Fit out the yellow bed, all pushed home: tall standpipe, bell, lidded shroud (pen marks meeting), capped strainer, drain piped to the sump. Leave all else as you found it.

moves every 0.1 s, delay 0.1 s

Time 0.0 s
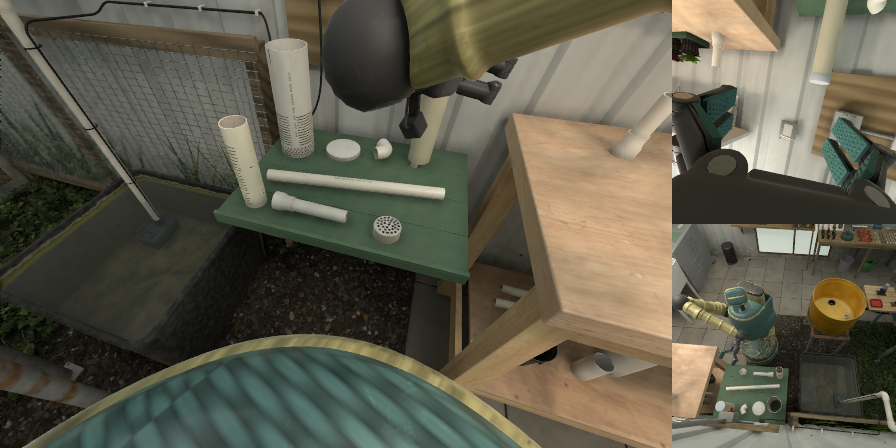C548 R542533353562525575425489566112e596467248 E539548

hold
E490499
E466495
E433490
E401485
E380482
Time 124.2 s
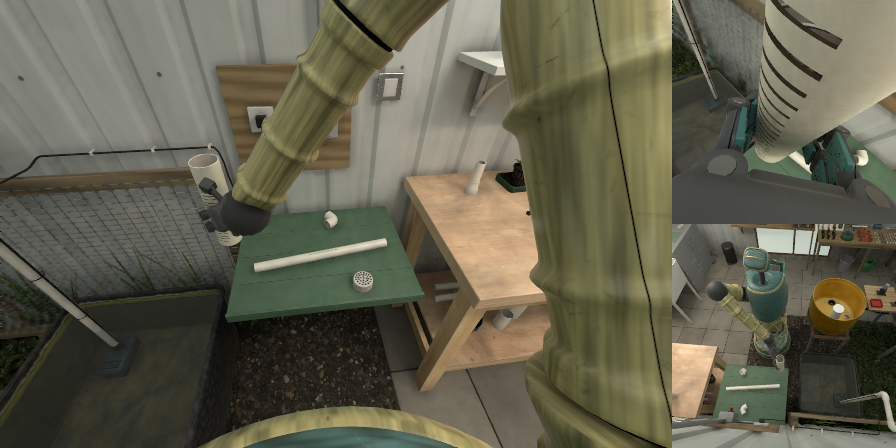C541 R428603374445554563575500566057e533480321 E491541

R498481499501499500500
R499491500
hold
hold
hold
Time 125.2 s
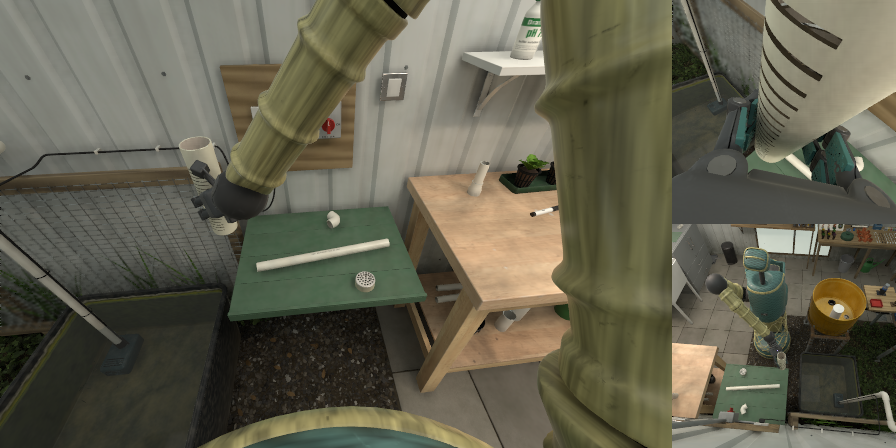C541 R427595374444554563574499567057e536473314 E491541

R498500499 B500500529
B500500535
B500500541
B500500546
B500500551
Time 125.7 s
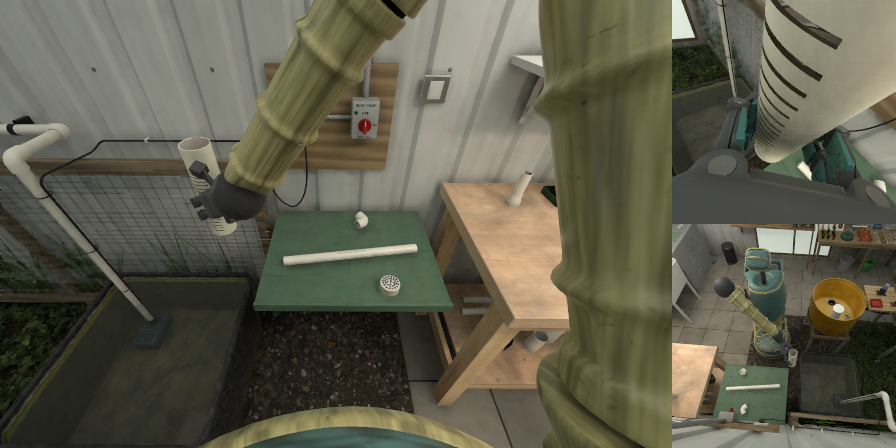C541 R427595374444554563575499567057e535473314 E491541

B500500557
R499500499 B500500562
B500500566
B500500569
R499499500 B500500573
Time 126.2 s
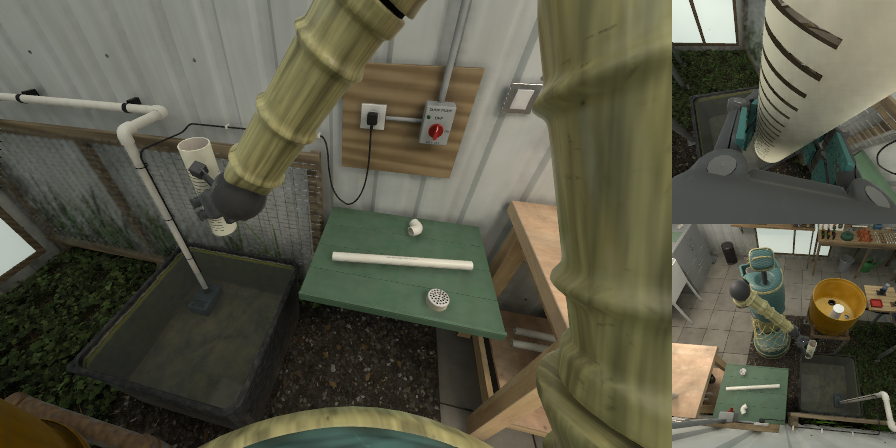C541 R427595373444554563575499567057e534473314 E491541

B500500576
B500500579
B500500581
R500499499 B500500582
B500500584
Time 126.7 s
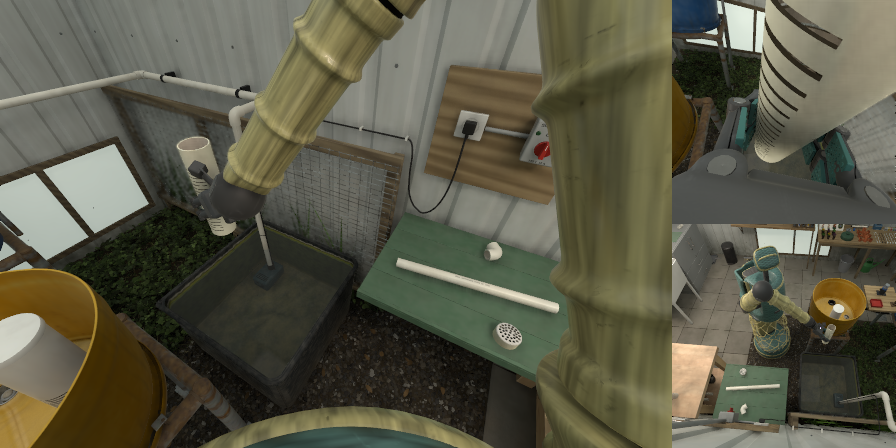C541 R426595373444554563575499567057e537473312 E491541

B500500585
B500500584
B500500583
B500500583
B500500582
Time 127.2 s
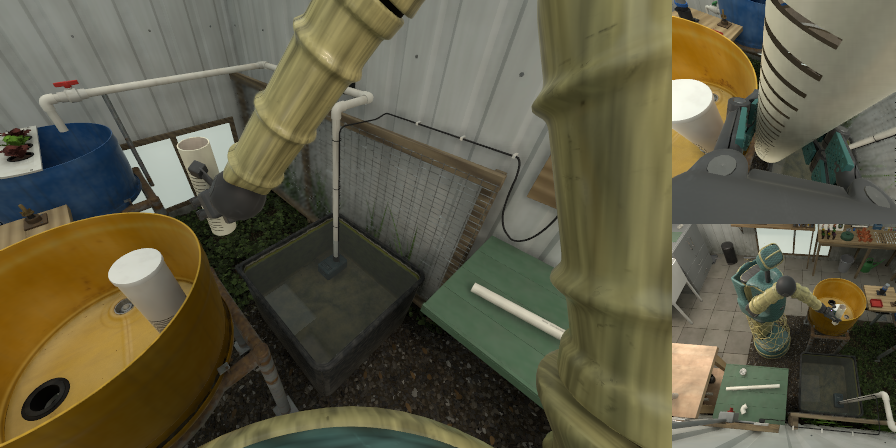C541 R426595373444554563575499567057e537473312 E491541

B500500579
B500500576
B500500574
B500500570
B500500567
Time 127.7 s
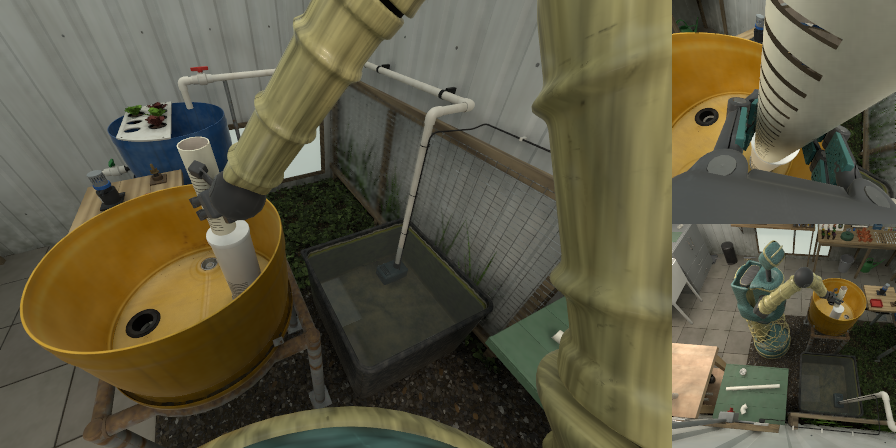C541 R426595373444554563575499567057e537473312 E491541

B500500563
B500500557
B500500552
R501500500 B500500547
R501500500 B500500542
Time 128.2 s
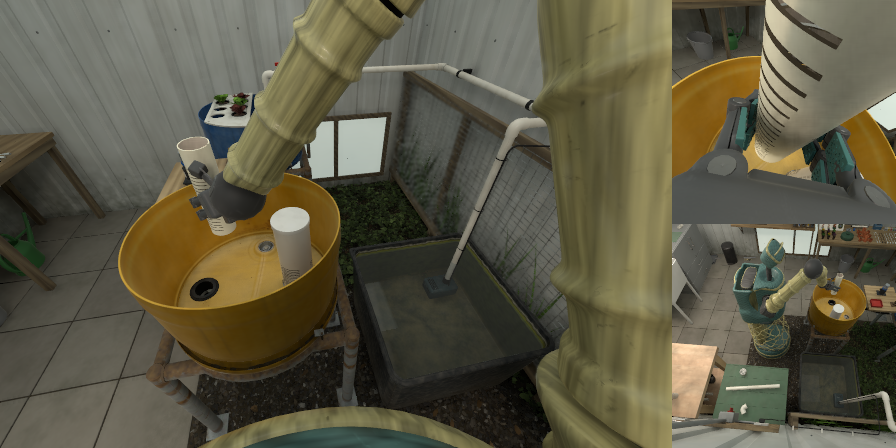C541 R426595373444554563575499567057e536473313 E491541

B500500536
B500500530
R501499500 B500500523
B500500517
R502499500 B500500511
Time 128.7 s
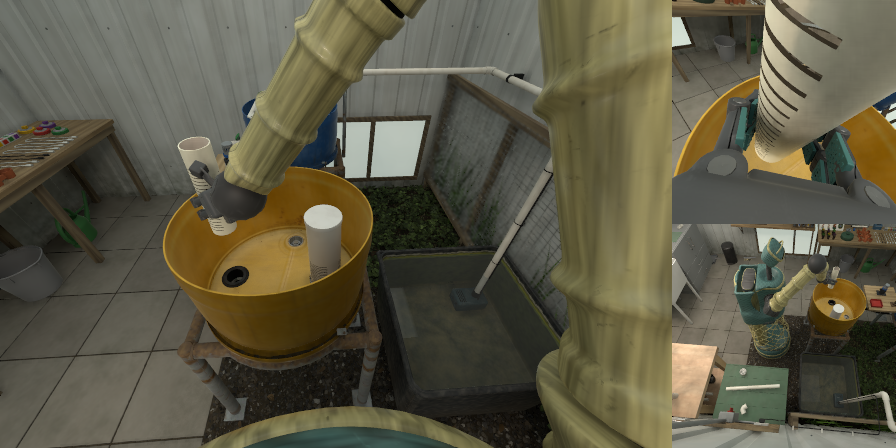C541 R427595374444554563575499567057e535473313 E491541

hold
hold
hold
R498506503
R495514507500499500500
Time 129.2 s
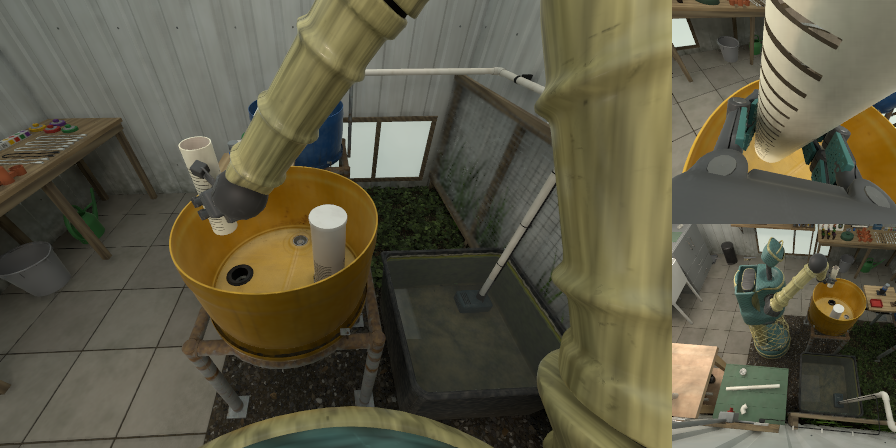C541 R427595374444554563574499567057e535473314 E491541

R491526514
R488537520500498500500
R485546524500497500500
R484550527501497500500e487547543
R484551527501498500500e487549540
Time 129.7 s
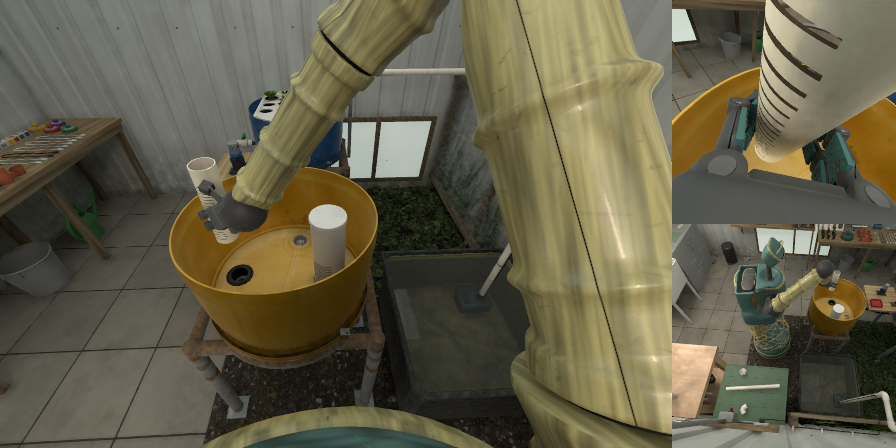C541 R421614384442554561572499569057e529487329 E491541

R484551524500498500500e487550536
R485551523500497499500e488550532
R487551522e489550529
R488550519500498500500
R489550516500498500500
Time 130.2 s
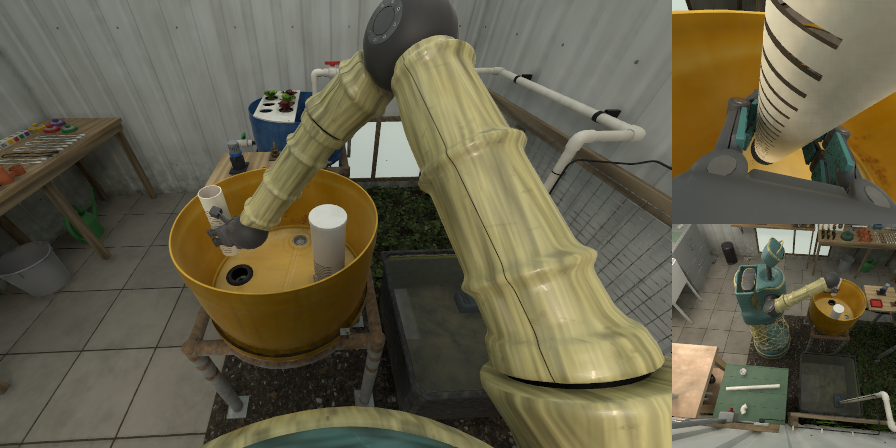C541 R413639396441555559569498572057e522514348 E491541

R492550514
R494549511501499500500
R496547507
R498543504e497541512
R499532501e499532509
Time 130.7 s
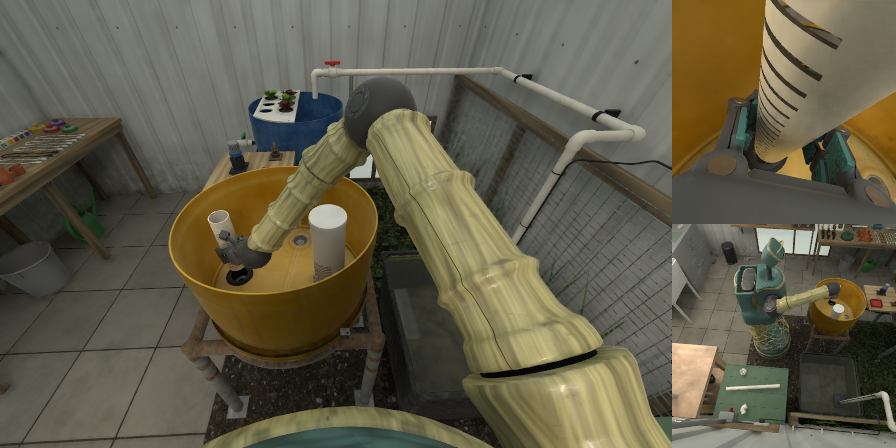C541 R409669403439554558568497574057e517540357 E491541

R500520500
R500508500
R500502499
hold
hold
R500503500498500501500
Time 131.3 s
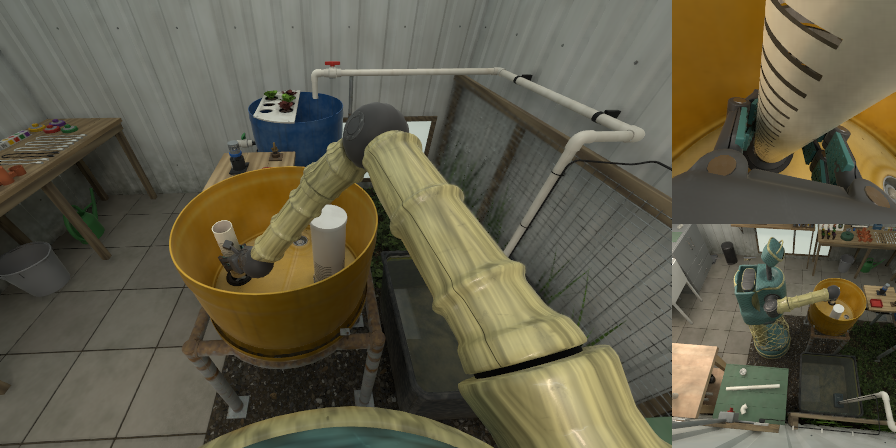C541 R408677404439554558568497574057e516550360 E491541

R500507501496500502500
R500509501496499503500
R499508501497499503500
R499506501498500502500
R500504500
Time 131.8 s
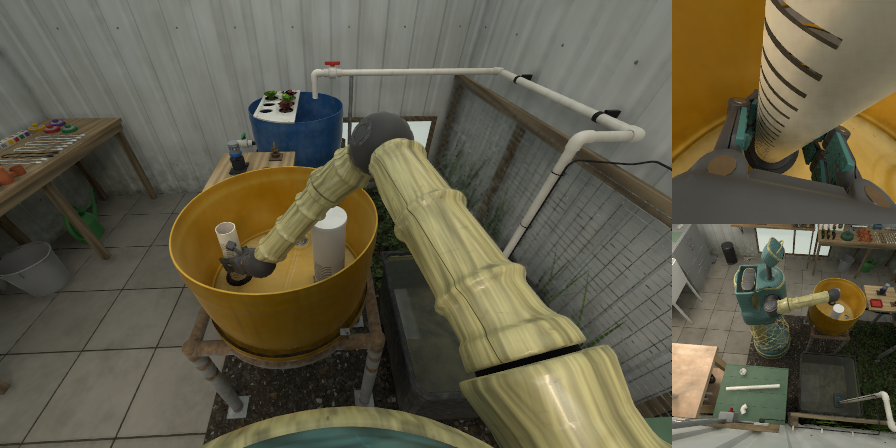C541 R408681404437555555567504574057e520555362 E491541

R501503500
hold
R501500501501500499500
R500500500502500498500
R499500498503500497500
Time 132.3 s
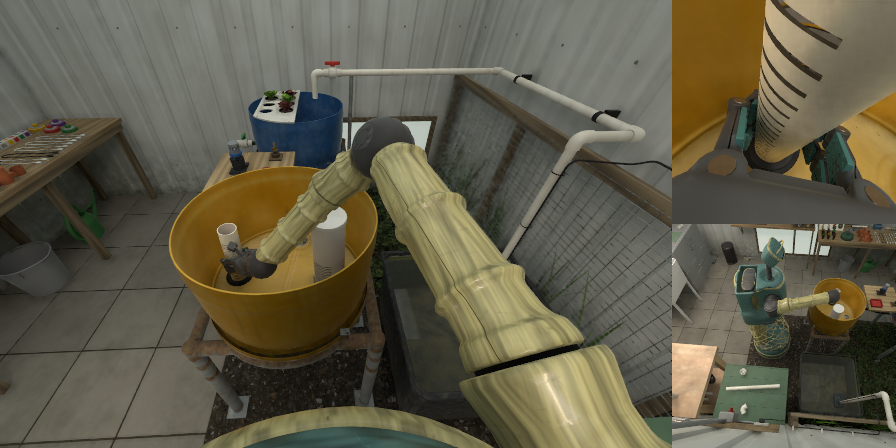C541 R408682404437555555567504574057e520557362 E491541

R498500497503500497500
R498501497502500498500
R499502498502500499500
R499501499
hold
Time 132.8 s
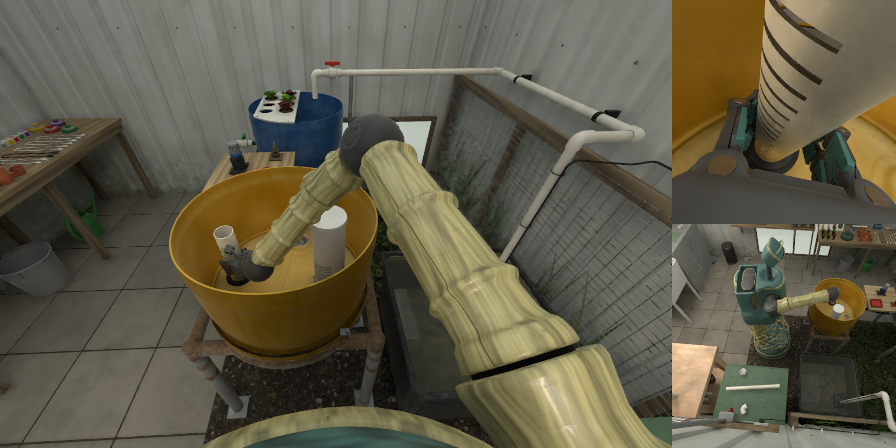C541 R408683403439555557567498574057e515555361 E491541

hold
hold
R500504500
R500508500
R500512500
R500515500
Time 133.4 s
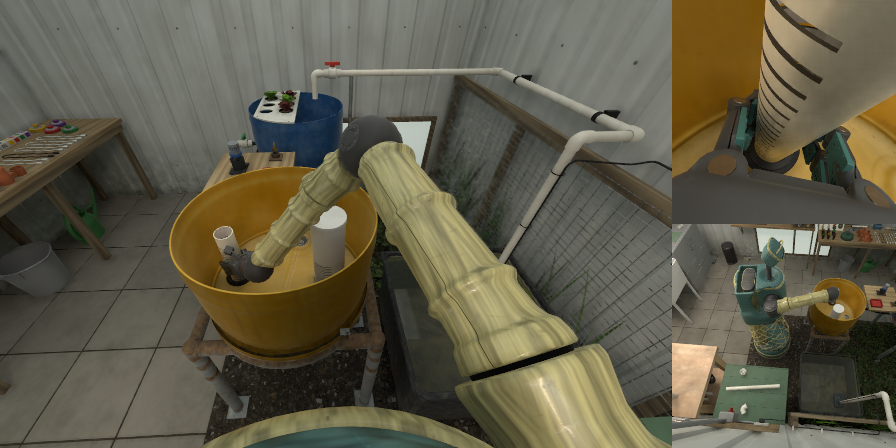C541 R407683404439555557567497574057e514556361 E491541

R500516500
R500515500499500499500
hold
hold
R500511500
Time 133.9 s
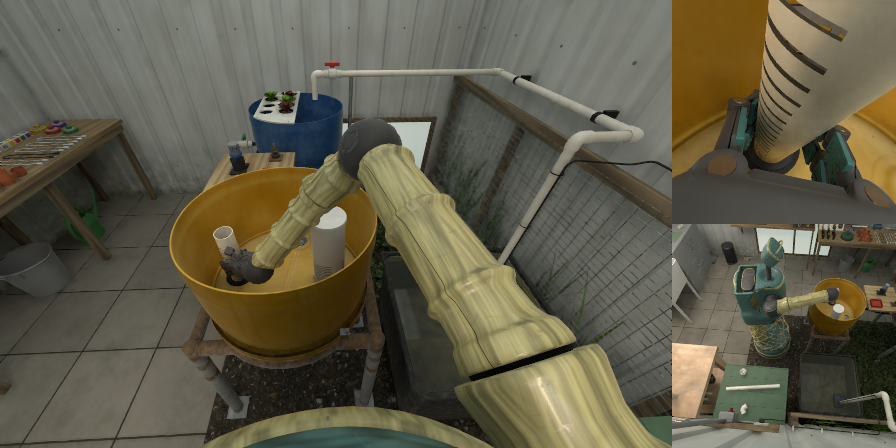C541 R407684404439554558568497574058e514557362 E491541

R500507500499500499500
R500502500
R500499499500500500500
R500498499
hold
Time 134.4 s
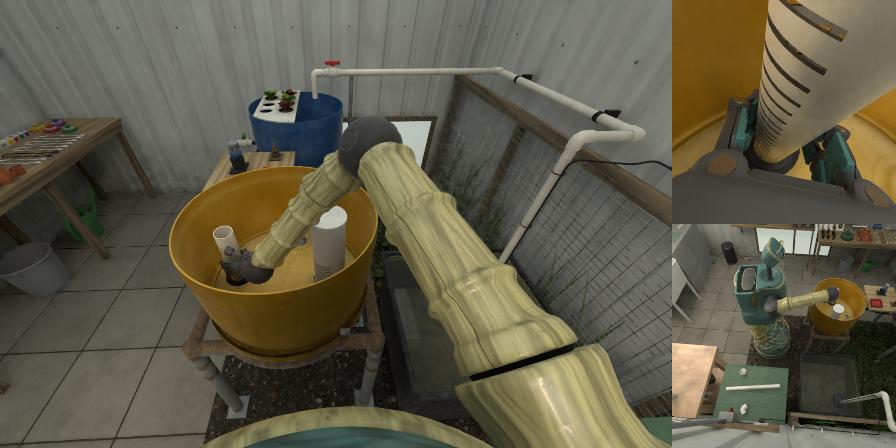C541 R408683403439554558568497574057e515556361 E491541

hold
R500498500500500500540
hold
hold
hold
hold
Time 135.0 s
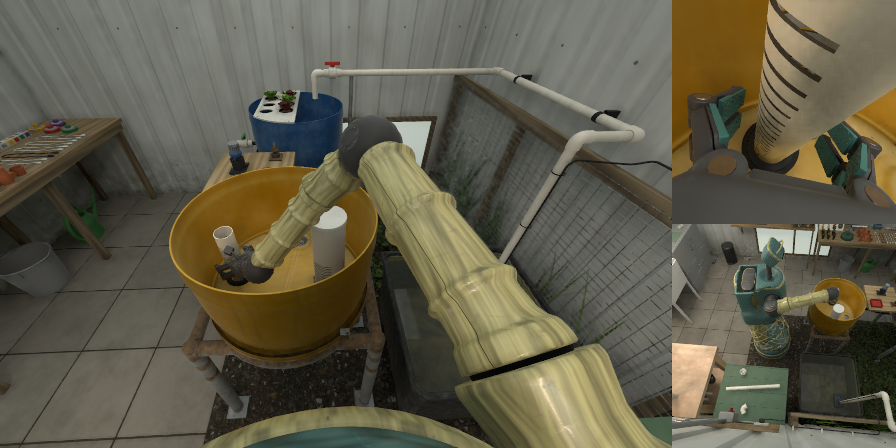C541 R407683404439554558568497574098e514556361 E491541

hold
R502498498
R506493495
R511485490e511485500
R517476484e516475499
R521470480500500500496e519467497
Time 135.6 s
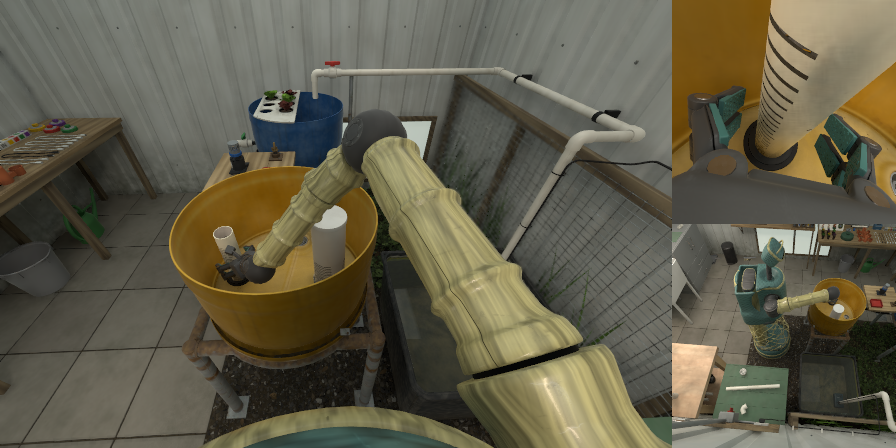C541 R410680401439554558568497573098e517552361 E491541

R523464481e521462495
R523459483499501500500e520457491
R523453486499502499500e519450486
R522449487499502499500
R521447489499502499500
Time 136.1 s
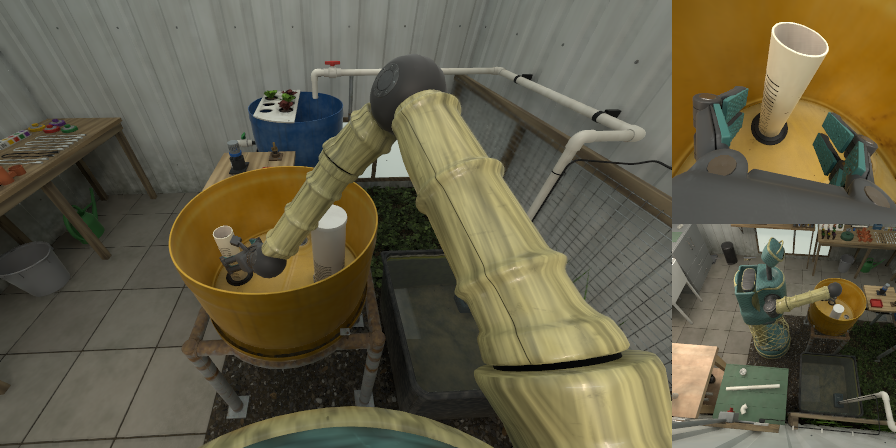C541 R423659392440554559569497572094e528530356 E491541

R521446490499503499500
R521447490499503500500
R521446489499503500500e522450470
R522446489499503499500e522449466
R521449490e520452463
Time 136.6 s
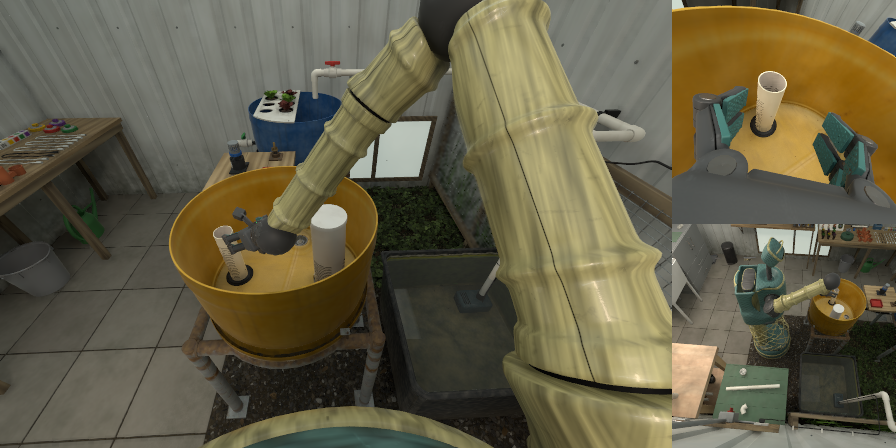C541 R434630385443556561572498569094e539501343 E491541

R518453491499502499500e517457462
R514463494
R509475496
R505487498500501500500
hold
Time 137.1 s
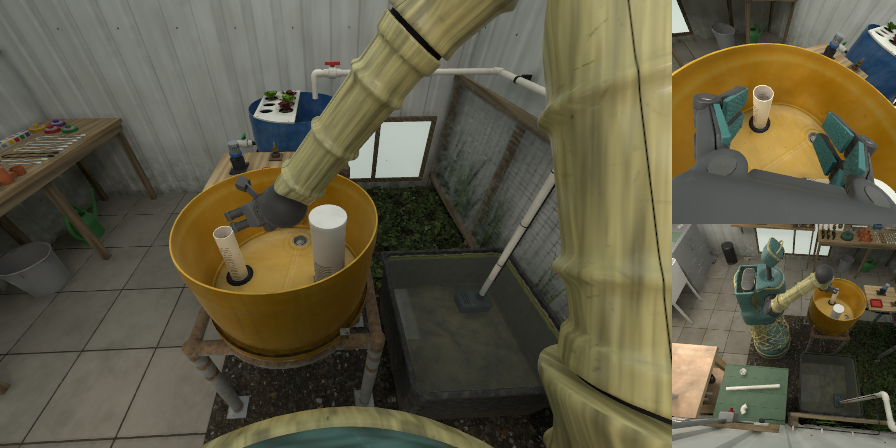C541 R443608381446557562574498567094e548482326 E491541

hold
hold
hold
R501500500
B500500495
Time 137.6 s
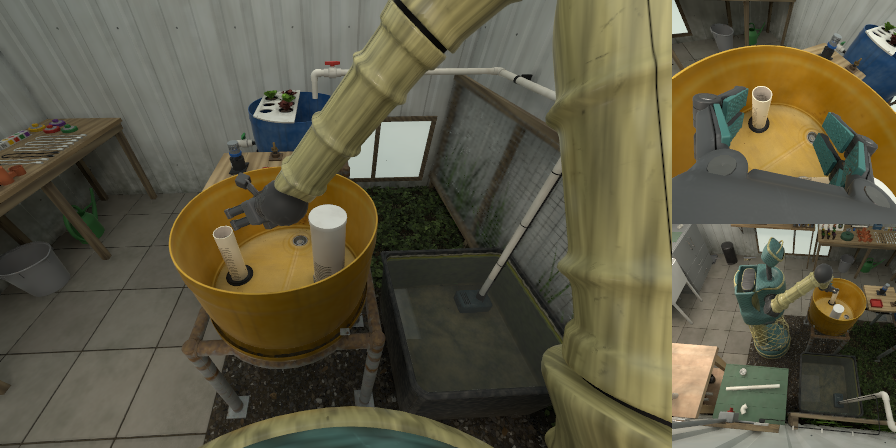C541 R444607381446557562575498566094e548480325 E491541

B500500489
R500499500 B500500482
B500500476
R501500500 B500500470
R501500500 B500500465
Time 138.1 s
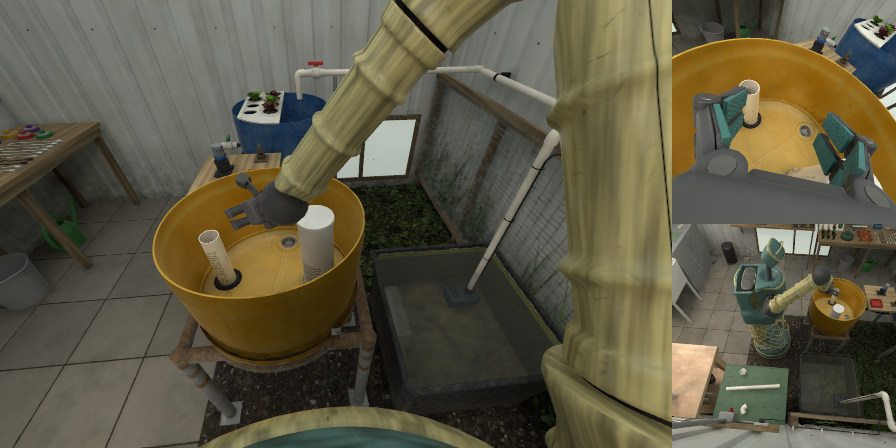C541 R444607381446557562575498566094e547480325 E491541

B500500460
B500500454
R501499500 B500500449
B500500444
B500500440
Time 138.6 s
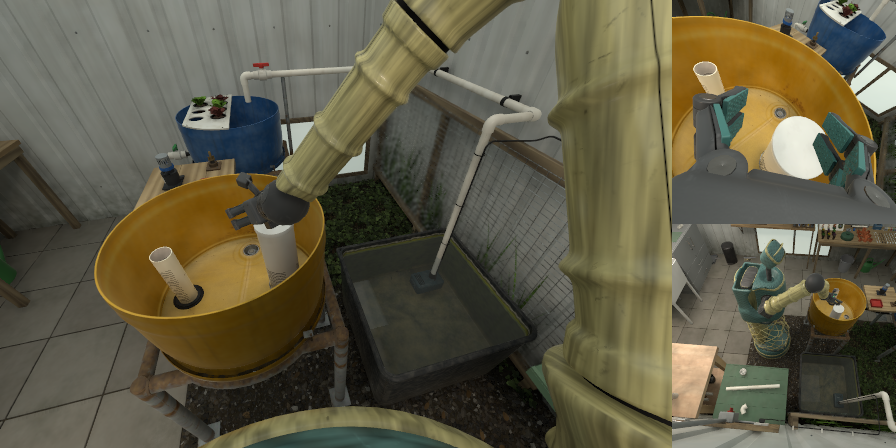C541 R445607381446557562575498566094e546480326 E491541

B500500436
R500500500500501500500 B500500432
B500500429
B500500426
B500500423
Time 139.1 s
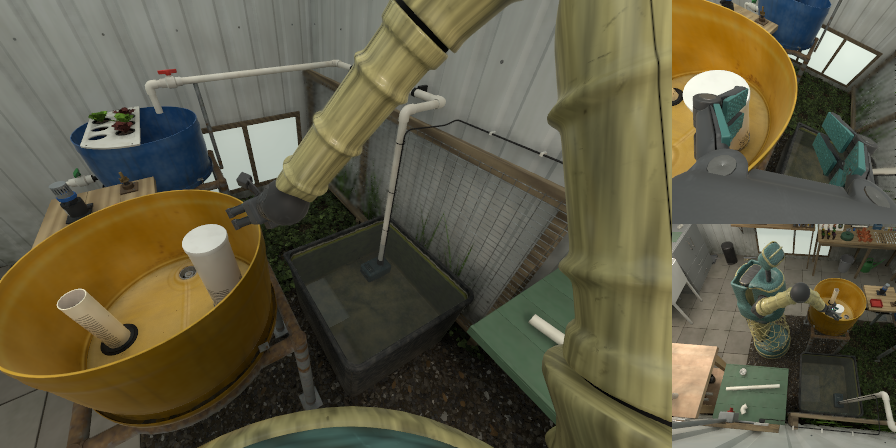C541 R445607381447557563575498566094e545480326 E491541

B500500419
B500500418
B500500417
R500500499 B500500417
B500500415
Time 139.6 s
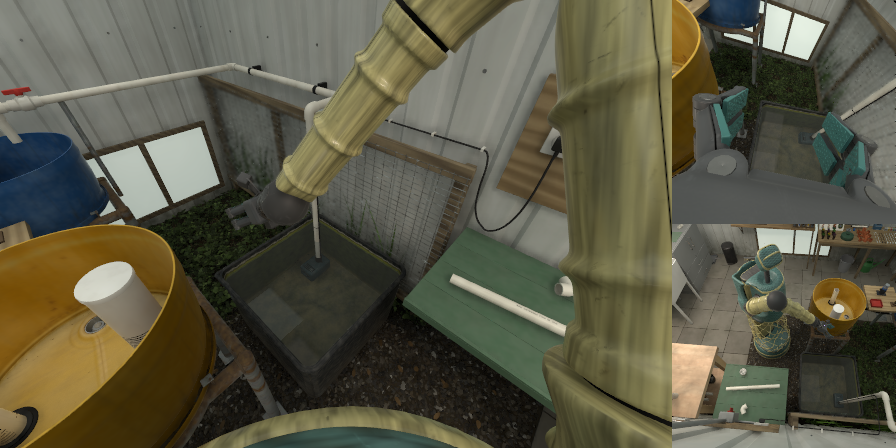C541 R445607381447557563575498566094e545480326 E491541

B500500415
B500500416
B500500417
B500500418
B500500419
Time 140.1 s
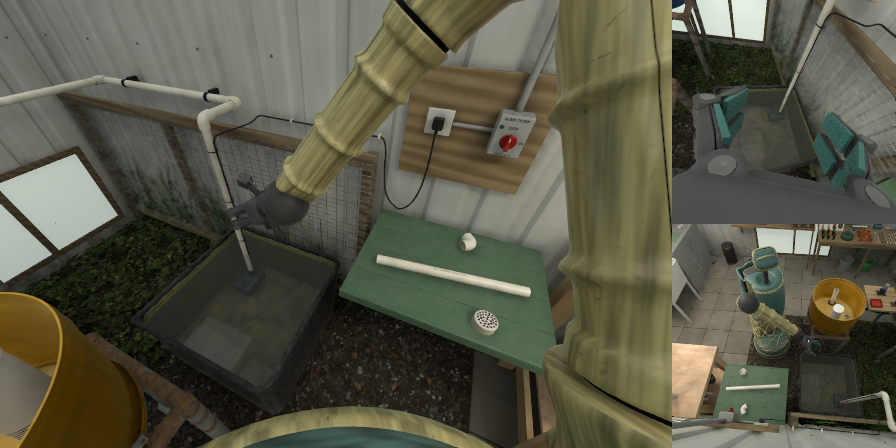C541 R445607381447557563575498566094e545480326 E491541

B500500420
B500500423
B500500426
B500500430
B500500433
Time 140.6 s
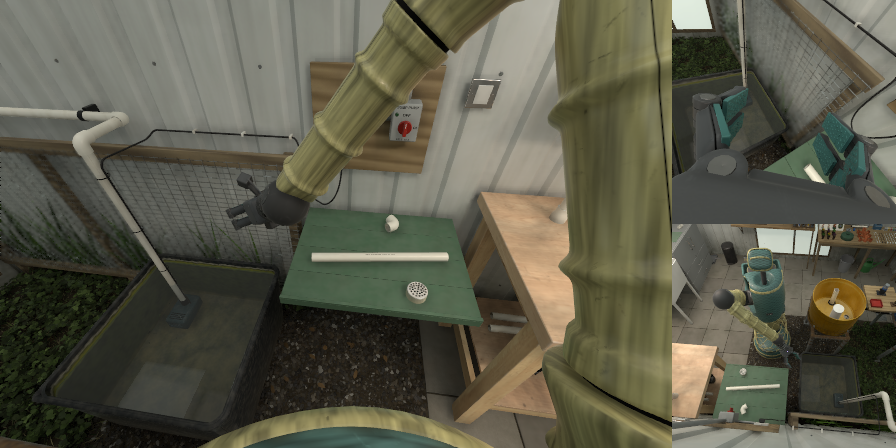C541 R445607381447557563575498566094e545480326 E491541

B500500438
R499500500 B500500441
B500500445
B500500451
B500500456
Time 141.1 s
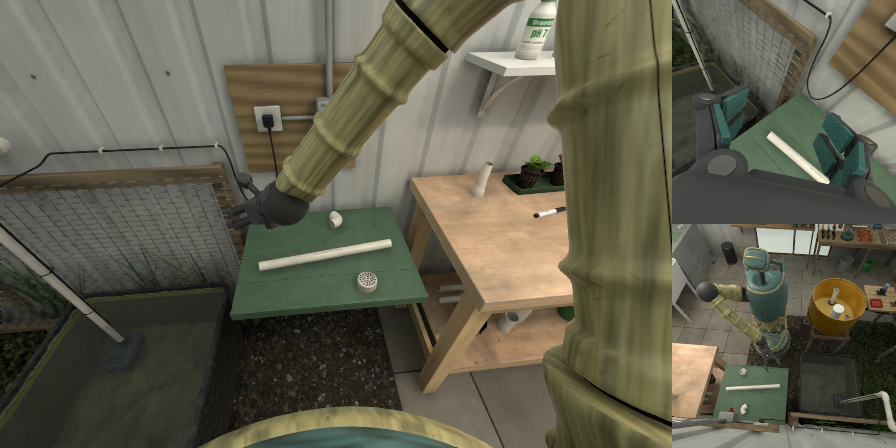C541 R445607381447557563575498566094e546480325 E491541

R499500499 B500500462
B500500467
B500500472
R499500500 B500500478
B500500484
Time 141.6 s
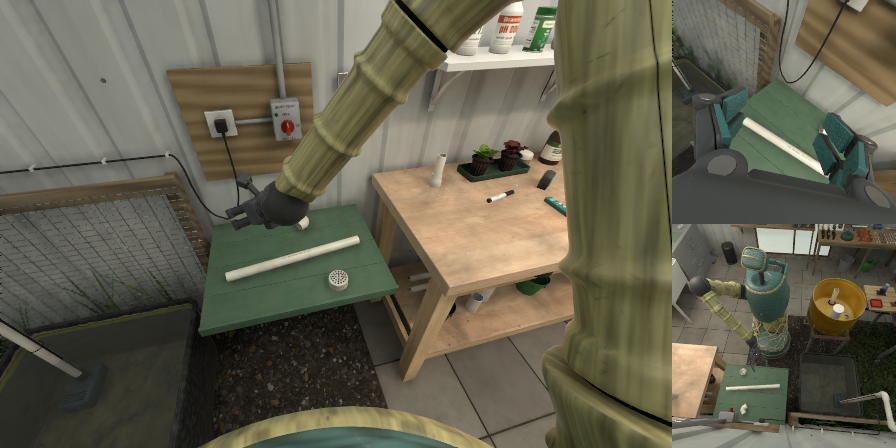C541 R444607381447557563575498566094e548480324 E491541

R498500500 B500500490
hold
hold
hold
R504505501500501500500
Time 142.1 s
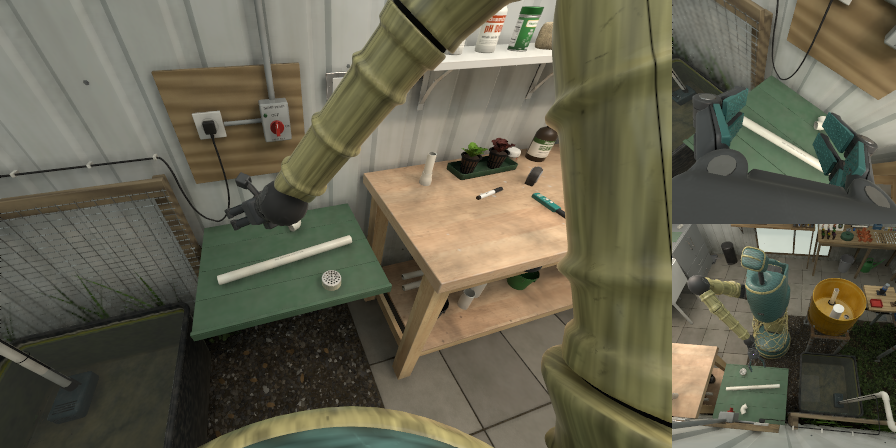C541 R444607381447557563575498566094e548480324 E491541

R509512502500502500500
R517523504500505500500
R525534507500507500500
R531542508499508500500
R534546508499509500500e509533531
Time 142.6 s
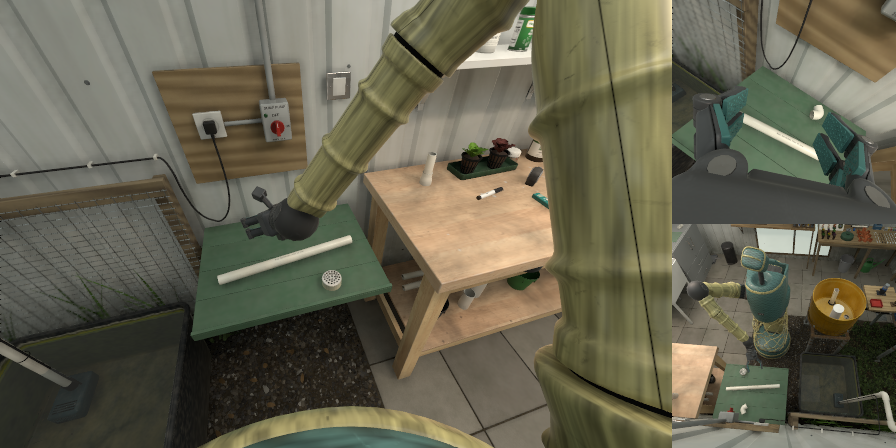C541 R453619384452557567581498559094e549486331 E491541

R535548508500510500500
R536547508500510500500
R537546505500510500500
R537546502500510500500
R538546499500510500500e511541524
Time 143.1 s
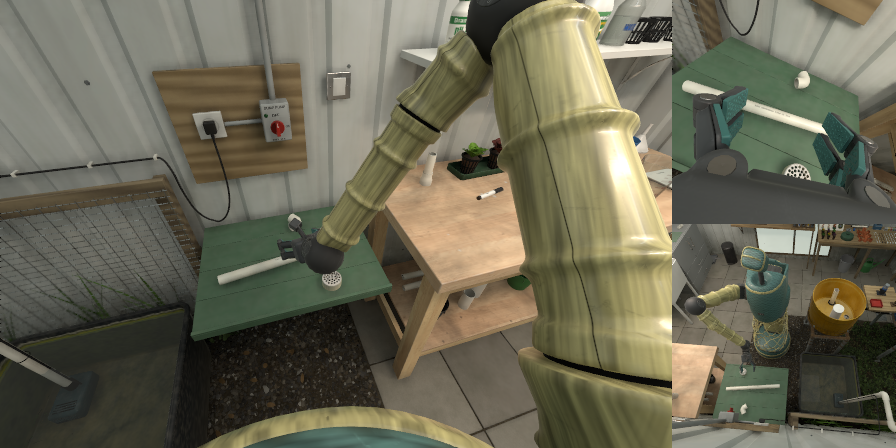C541 R473645387465557574590499544094e553505346 E491541

R538545496500509500500
R536540492500508500500
R531532489500507500500
R522522490500505500500
R513513493500503500500
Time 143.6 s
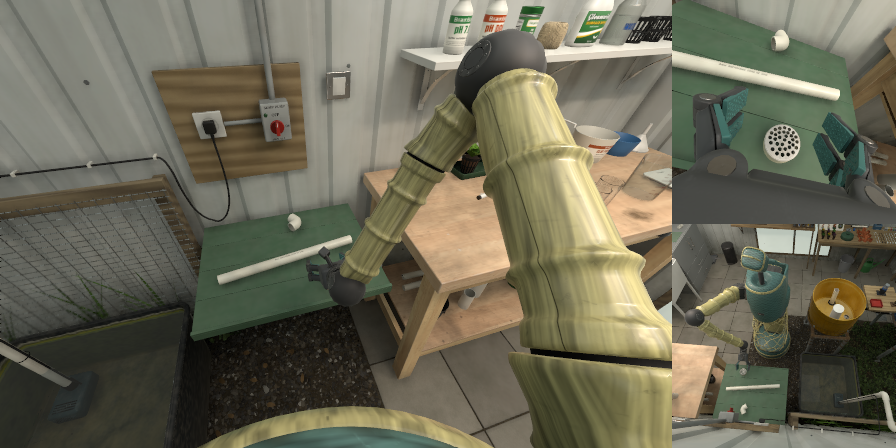C541 R492666384476557578596500530094e559525357 E491541

R506507496
hold
hold
hold
R501505503
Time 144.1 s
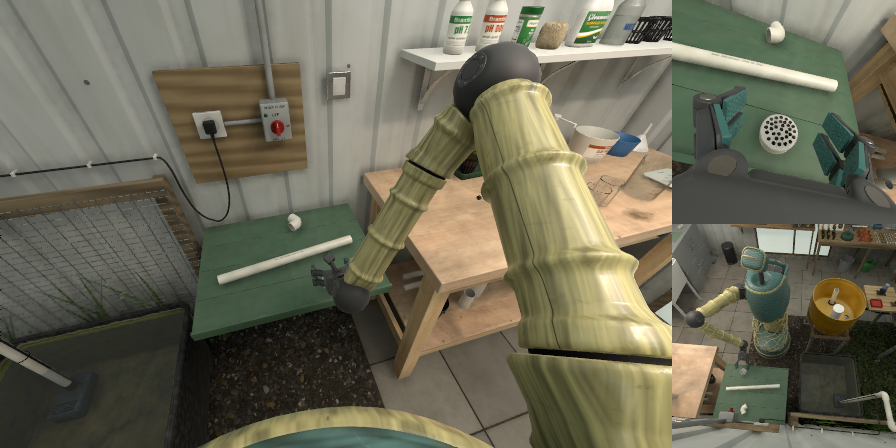C541 R494669383477557579596500528094e560529359 E491541

R501511506
R500518508
R500522509
R499522508e500521508
R499520507
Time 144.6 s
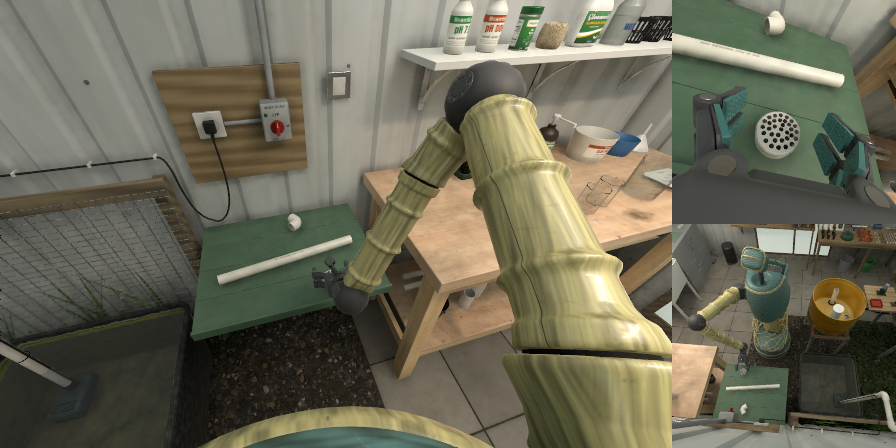C541 R494676386477557579596500528094e559535361 E491541

R499517505
R498513503
R499507502
hold
hold
